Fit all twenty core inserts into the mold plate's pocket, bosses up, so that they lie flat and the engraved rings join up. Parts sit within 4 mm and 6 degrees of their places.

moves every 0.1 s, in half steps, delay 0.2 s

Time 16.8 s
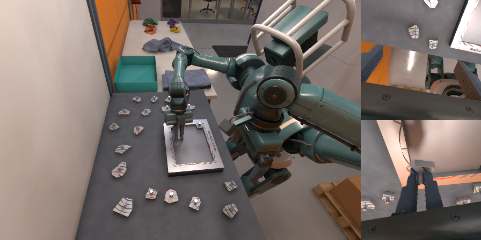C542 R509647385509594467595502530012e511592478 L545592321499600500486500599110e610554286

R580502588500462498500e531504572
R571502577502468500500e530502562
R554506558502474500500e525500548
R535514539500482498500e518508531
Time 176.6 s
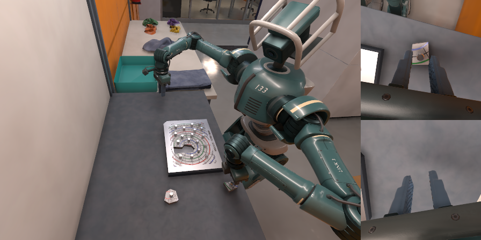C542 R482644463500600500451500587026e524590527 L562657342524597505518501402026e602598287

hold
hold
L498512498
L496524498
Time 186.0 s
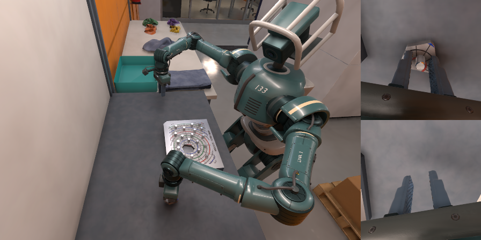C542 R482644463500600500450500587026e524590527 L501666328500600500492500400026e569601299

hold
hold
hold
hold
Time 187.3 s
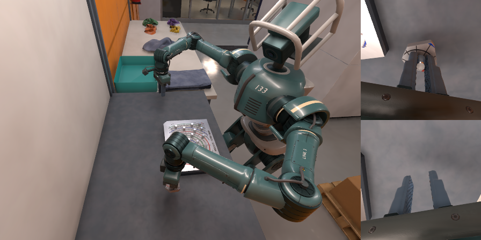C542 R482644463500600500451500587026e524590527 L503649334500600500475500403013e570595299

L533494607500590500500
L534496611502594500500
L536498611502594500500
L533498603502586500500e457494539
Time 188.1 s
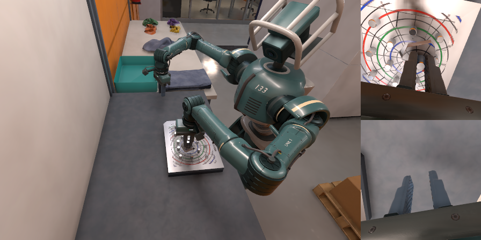C542 R482644463500600500451500587026e524590527 L516647377500600500400500496013e555592311

L503532508502506500500
L500532500
L500524500
L500514500
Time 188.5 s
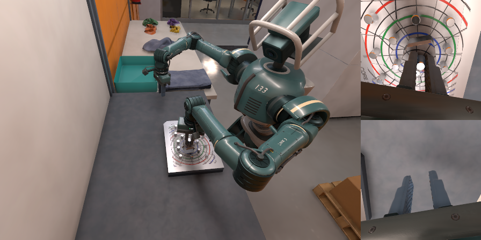C542 R482644463500600500450500587026e524590527 L518653382500600501401500510013e551594315

L500506500
L500500500
hold
hold
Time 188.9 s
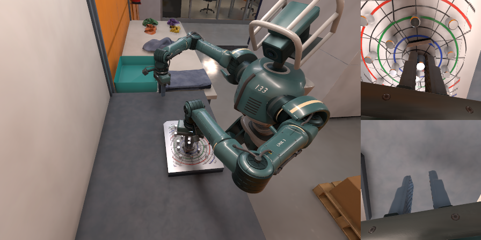C542 R482644463500600500450500587026e524590527 L518656382500600501400500510013e551597315

L500502500
L500508500
L500512502
L500510502
L500504500
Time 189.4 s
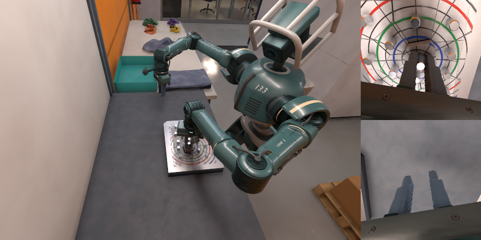C542 R482644463500600500451500587026e524590527 L518657382500600501400500510013e551597315

L500500500
hold
hold
L500506500
L500514500
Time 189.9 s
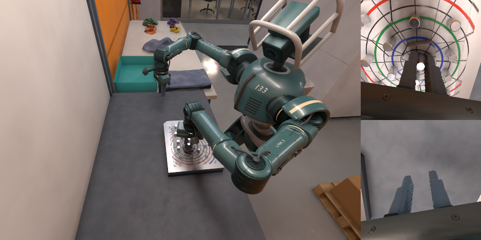C542 R482644463500600500451500587026e524590527 L518658382500600501400500510013e551598315

L500514500
L500510500
L502506500
hold
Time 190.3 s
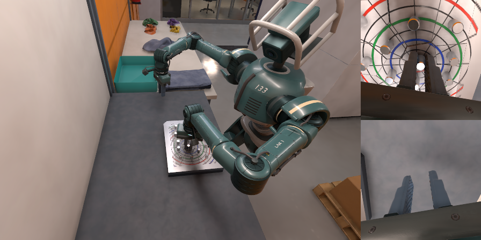C542 R482644463500600500451500587026e524590527 L517661382500600501400500510013e551599315

hold
L500502500500500500513
hold
hold
hold
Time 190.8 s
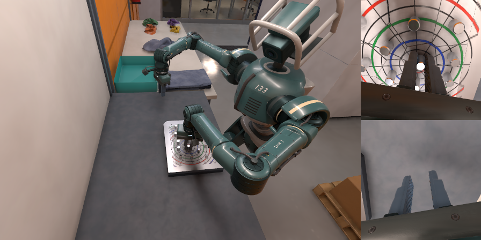C542 R482644463500600500450500587026e524590527 L518662382500600500400500510015e551600315

hold
hold
L500484500
L500466498
L503444492
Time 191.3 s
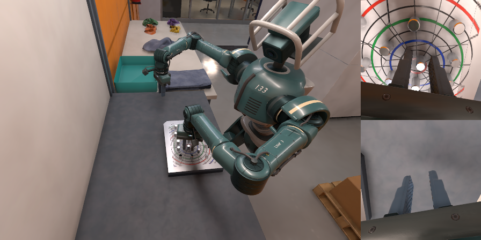C542 R482644463500600500451500587026e524590527 L518662382500600500400500510026e551600315

L507430480
L517424457
L525432436e551464453
L530450420498500500500
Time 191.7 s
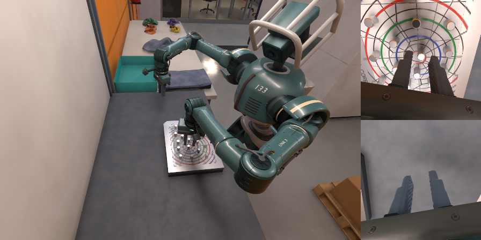C542 R482644463500600500451500587026e524590527 L518650380500600501400500510026e553594313

L532472418
L524488438
L515498461
L507502482
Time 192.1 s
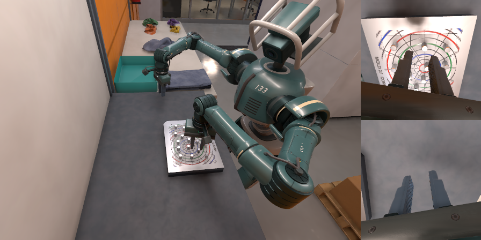C542 R482644463500600499450500587026e524590527 L525639364499600500400499510026e566589302

hold
L500500500
hold
hold
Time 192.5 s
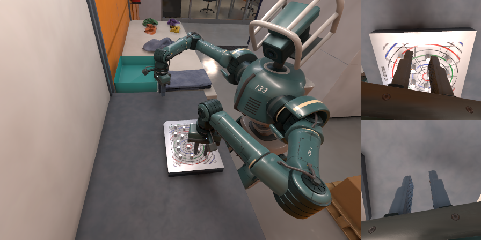C542 R482644463500600500451500587026e524590527 L527639359500600500400500510026e571590299

hold
hold
hold
hold
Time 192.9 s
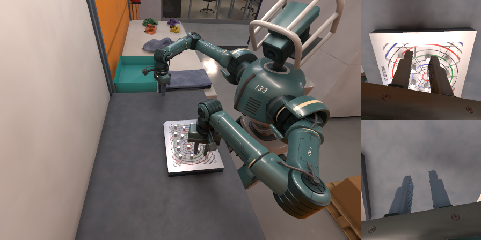C542 R482644463500600500451500587026e524590527 L527639359500600500400500510026e571590299

hold
hold
hold
hold
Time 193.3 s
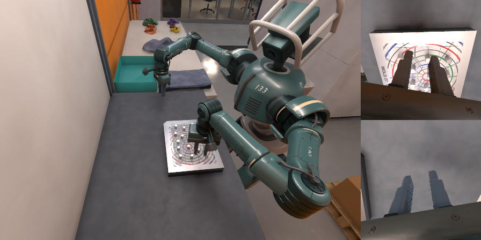C542 R482644463500600500451500587026e524590527 L527639359500600500400500510026e571590299

done
